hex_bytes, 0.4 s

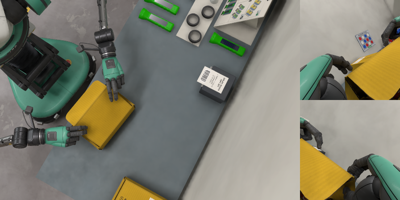R -267 1197 90, 68 71 14, 73 -68 -8, 16, tips 15 35 122, 24 69 125, 6 63 122, -10 40 61, -21 40 54. L -152 1197 241, 6 72 -69, -27 68 68, 78, tips 15 2 124, 24 -91 125, 6 -91 125, -10 -40 66, -21 -39 60. Base. Camera 1339, 0 99 17, 100 0 0

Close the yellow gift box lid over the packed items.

7ED79C7BE9AC9998020DF7F860F81C7F69A37E880199681480180C82F7F37FF8227FB8667BB6609A88152B47F07C980E800800800800800800800800800800800800800800800
